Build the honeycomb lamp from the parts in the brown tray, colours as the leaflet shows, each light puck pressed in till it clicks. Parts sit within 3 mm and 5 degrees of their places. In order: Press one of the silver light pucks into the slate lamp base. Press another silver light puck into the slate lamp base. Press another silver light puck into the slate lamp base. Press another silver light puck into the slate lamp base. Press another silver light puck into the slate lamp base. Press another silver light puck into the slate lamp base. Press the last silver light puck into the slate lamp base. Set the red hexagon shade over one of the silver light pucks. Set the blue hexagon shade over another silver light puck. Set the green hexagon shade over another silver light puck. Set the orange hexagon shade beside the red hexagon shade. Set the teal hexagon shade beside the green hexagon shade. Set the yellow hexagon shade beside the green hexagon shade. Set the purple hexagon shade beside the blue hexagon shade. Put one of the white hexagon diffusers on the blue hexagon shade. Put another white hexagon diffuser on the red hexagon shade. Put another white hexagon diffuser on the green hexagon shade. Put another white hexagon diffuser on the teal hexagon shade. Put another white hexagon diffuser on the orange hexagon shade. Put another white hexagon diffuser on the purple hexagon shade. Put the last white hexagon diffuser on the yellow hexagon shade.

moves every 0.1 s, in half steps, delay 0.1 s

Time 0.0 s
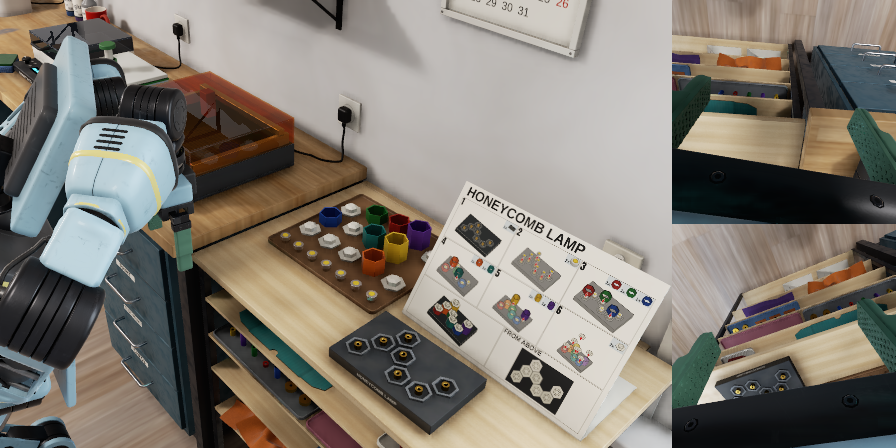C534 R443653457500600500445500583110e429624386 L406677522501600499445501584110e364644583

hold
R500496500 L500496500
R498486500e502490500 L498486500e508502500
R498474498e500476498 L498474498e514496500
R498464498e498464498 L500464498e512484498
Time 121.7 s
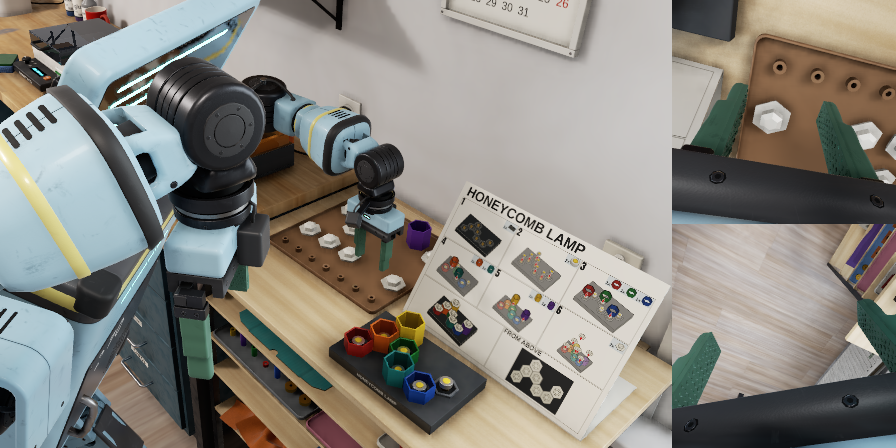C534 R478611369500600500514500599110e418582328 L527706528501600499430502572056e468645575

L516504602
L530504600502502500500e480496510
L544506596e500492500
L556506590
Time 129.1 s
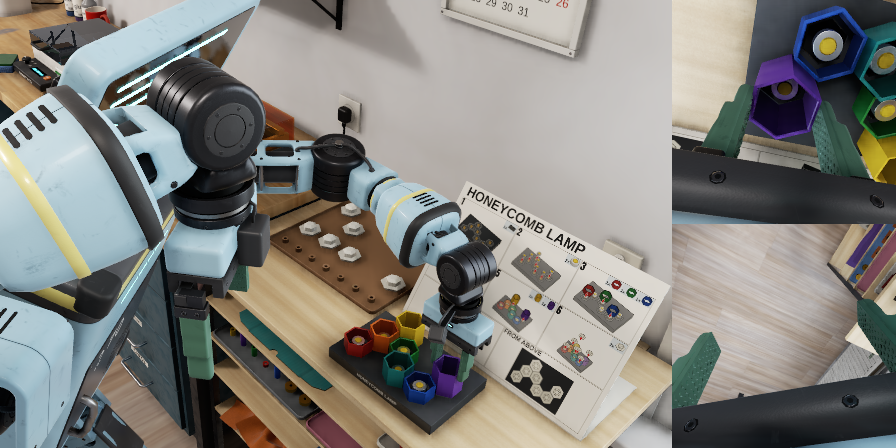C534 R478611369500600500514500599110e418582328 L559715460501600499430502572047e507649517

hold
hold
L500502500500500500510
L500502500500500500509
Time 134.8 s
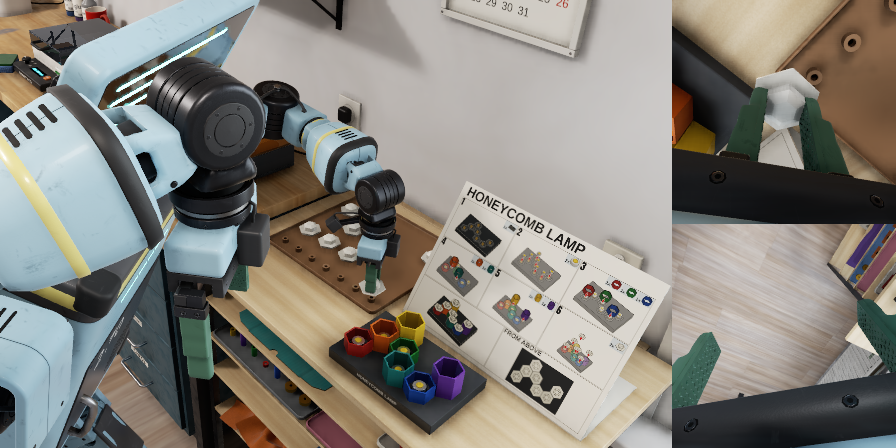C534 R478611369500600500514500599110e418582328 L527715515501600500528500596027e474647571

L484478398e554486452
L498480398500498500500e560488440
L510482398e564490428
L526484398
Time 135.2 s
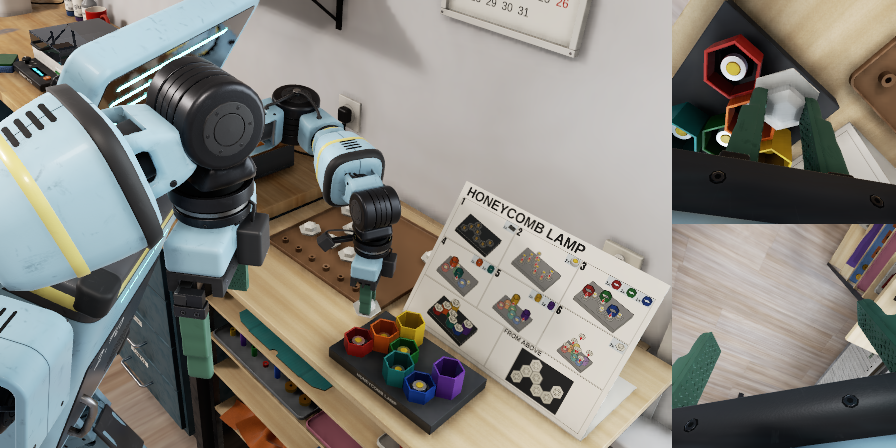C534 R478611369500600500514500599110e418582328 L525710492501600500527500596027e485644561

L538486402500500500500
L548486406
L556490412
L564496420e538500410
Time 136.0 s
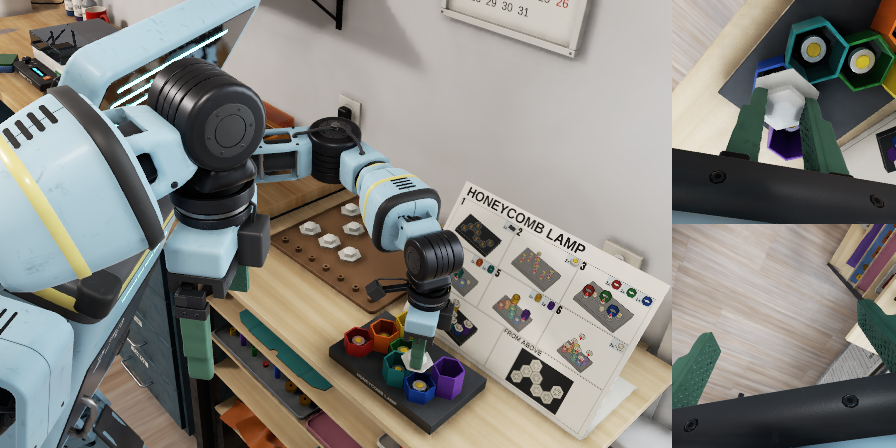C534 R478612369500600500514500599110e418582328 L545708458500600500527500596027e505644524

hold
hold
hold
L500508500
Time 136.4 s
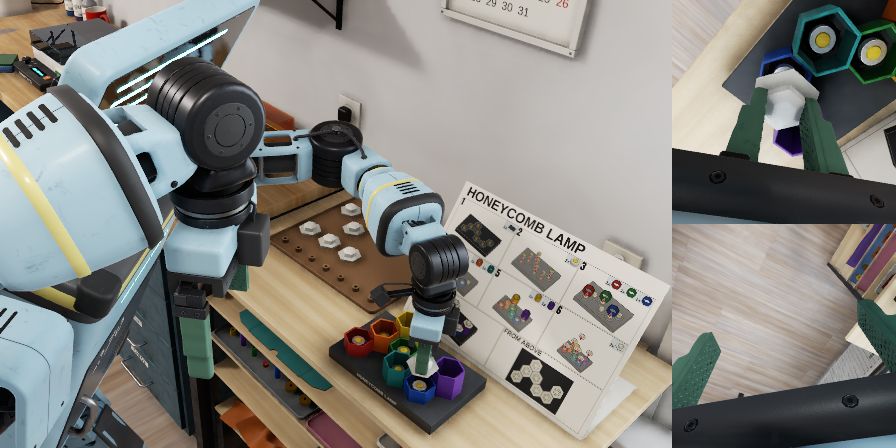C534 R478611369500600500514500599110e418582328 L547709457501600500527500596027e506645522

L500514500
L500522500
L500528500
L500530500
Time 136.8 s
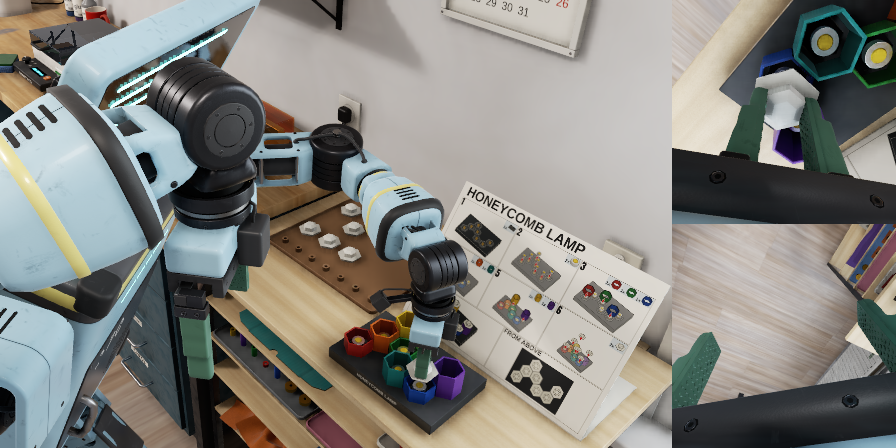C534 R478611369500600500514500599110e418582328 L547712457501600500527500596027e506646521

L500526500
L500520500
L500514500
L500510500
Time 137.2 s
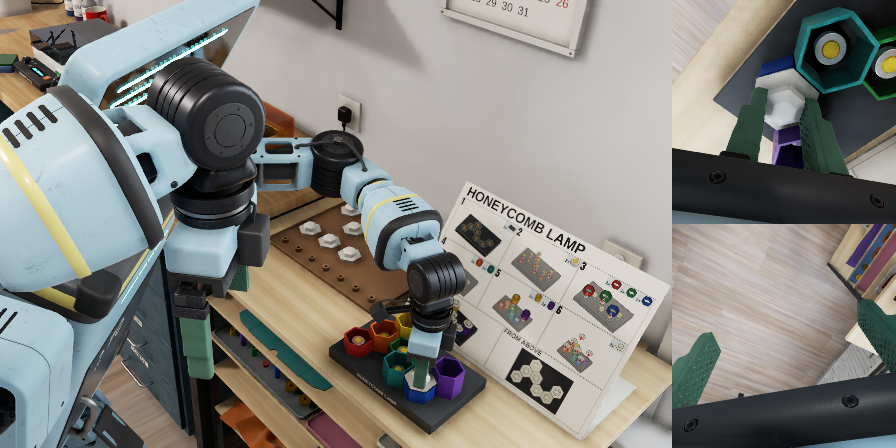C534 R478611369500600500514500599110e418582328 L547717457501600500527500596027e506649521

L500510500
hold
hold
L500504500500500500510
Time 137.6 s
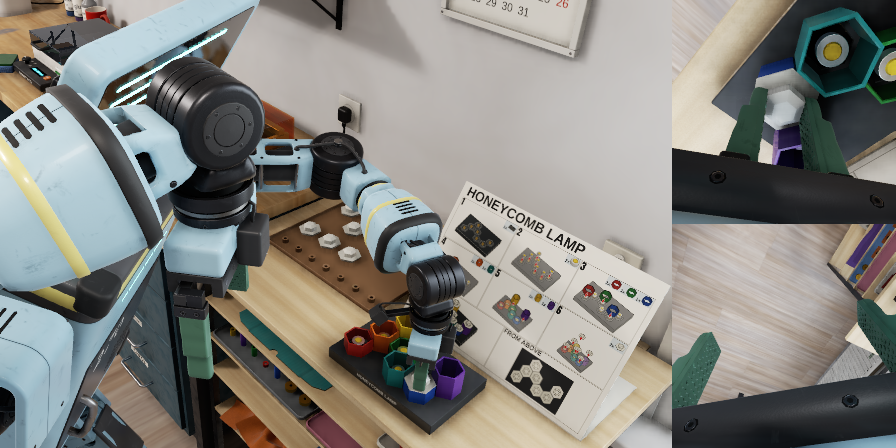C534 R478611369500600500514500599110e418582328 L547718457501600499527500596027e506650521

L500504500500500500508
L500498502
L500478502
L500454502e500472504
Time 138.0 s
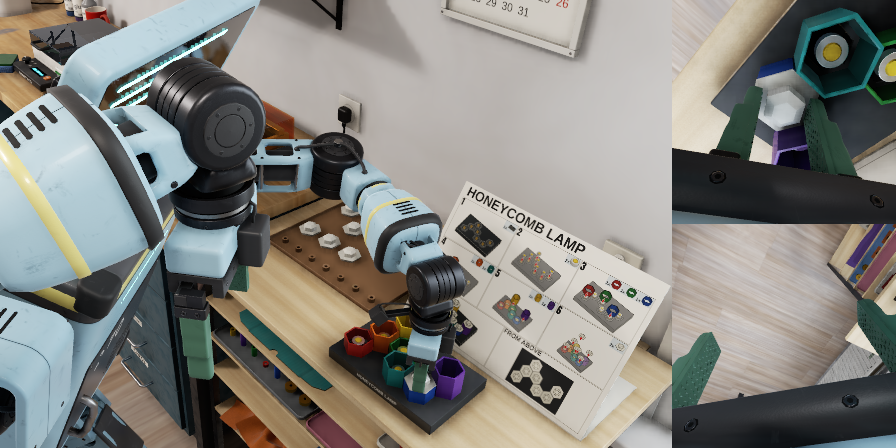C534 R478612369500600500514500599110e418582328 L547718457501600500527500596035e506650521

L494434514e496460520
L484428532500502500500e490460540
L472448560500508500500e480472566
L464472584500512500500e470484586
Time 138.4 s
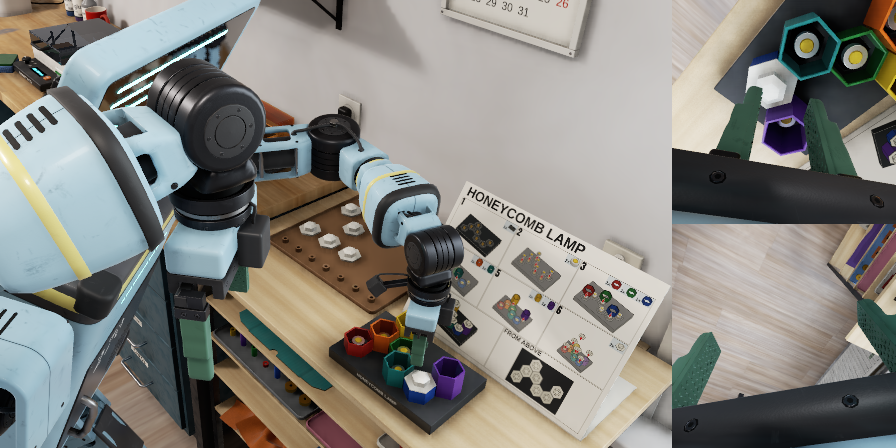C534 R478611369500600500514500599110e418582328 L544705462501600499529500596035e505643526

L460492596500514502500e462494594
L460498600500516502500
L464498600500518502500
L466500600500520500500
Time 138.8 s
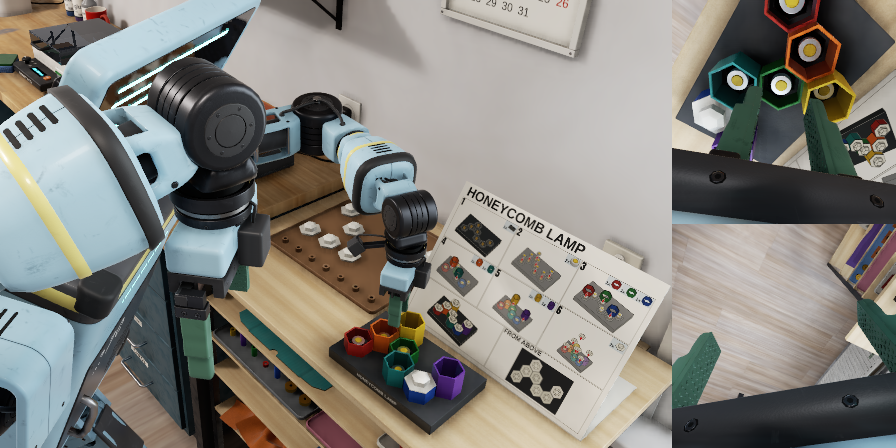C534 R478611369500600500514500599110e418582328 L536703482501600499539501592035e497641545

L470504600500520500500
L474506600502520500500e438500570
L478508600502520502500
L482508602500522502500
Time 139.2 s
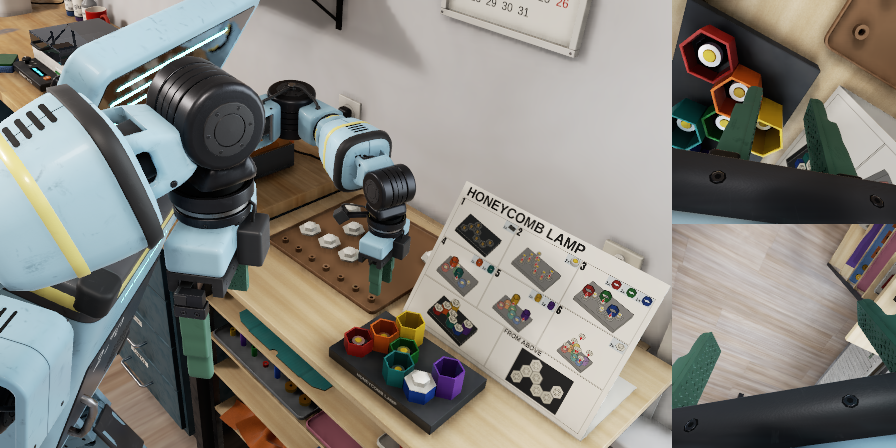C534 R478611369500600500514500599110e418582328 L530703504501600499553500585035e484642563

L488512604500522500500
L498510604500522500500
L506512602502520500500
L516512602502520500500
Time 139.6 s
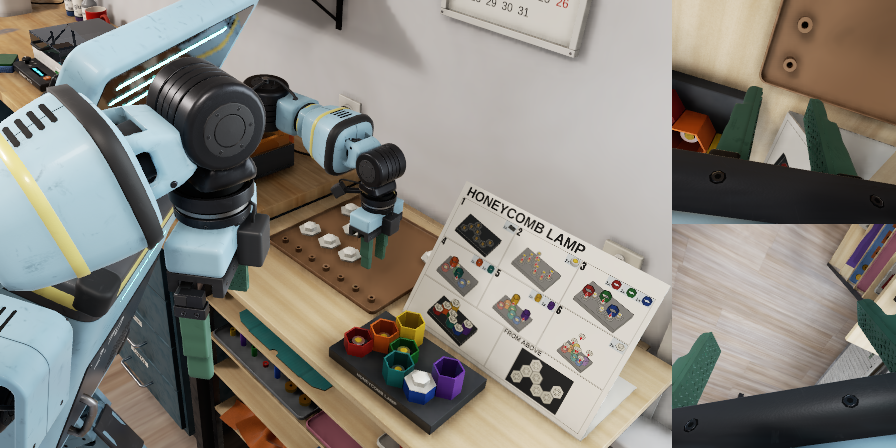C534 R478611369500600500514500599110e418582328 L528706529501600499567500574035e467645576

L530514596500522500500
L544516592500522500500
L560518584502520500500e518498490
L572520572502518500500e536494478
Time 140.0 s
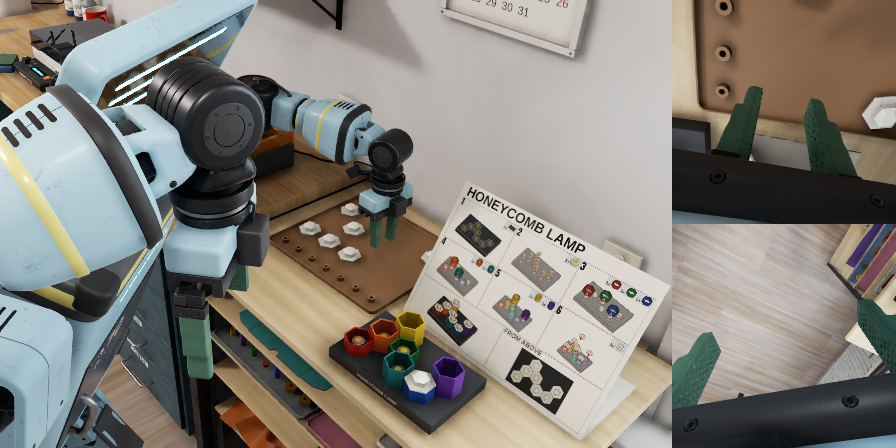C534 R478611369500600500514500599110e418582328 L535709548500600499577500564035e464646578

L584520558502518498500
L590522546500516498500
L588526532500514500500
L582528520502512500500
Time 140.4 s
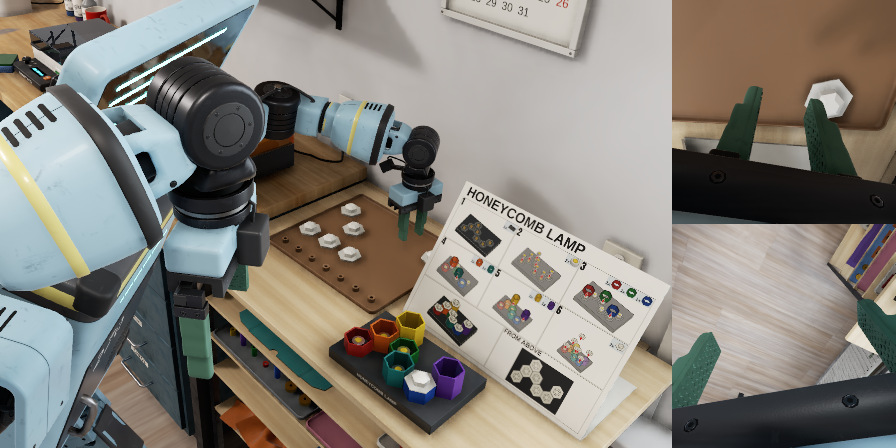C534 R478611369500600500514500599110e418582328 L554714561500600499585501553035e479648567

L566530512502510498500
L546532504
L526524500
hold
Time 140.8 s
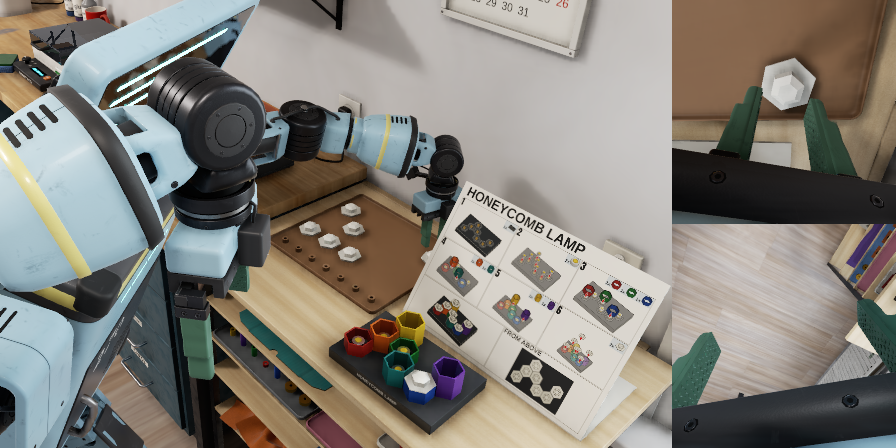C534 R478611369500600500514500599110e418582328 L564720563500600499587500550035e488651558

hold
hold
L500516500
L500534500
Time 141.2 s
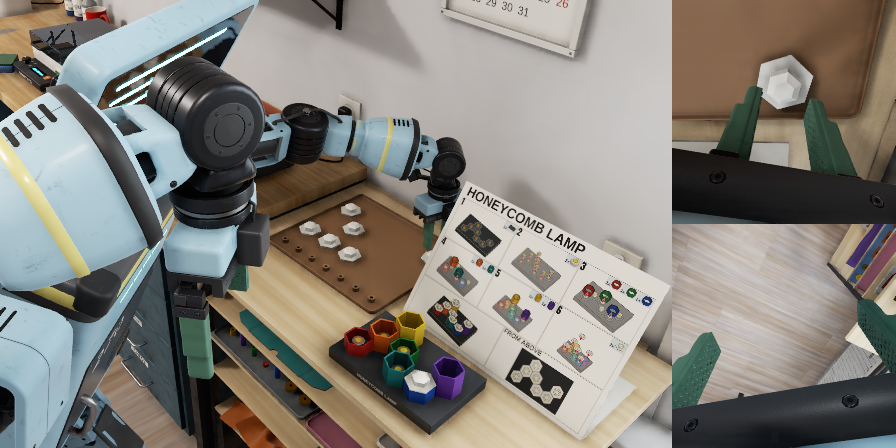C534 R478611369500600500514500599110e418582328 L565721563501600500587500550035e489652556

L500540498
L502534498
L500522498
L500510500
